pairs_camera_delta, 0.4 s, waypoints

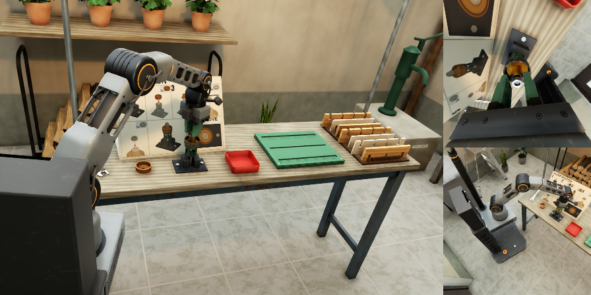R -101 -61 1269, -13 84 52, 76 42 -49, 25. Base. Camera 778, 12 -84 -52

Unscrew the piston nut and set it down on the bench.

rotation rx=-5.1 ry=+34.4 rz=+21.2 | base forward=+0 left=+0 turn_left=+0.0
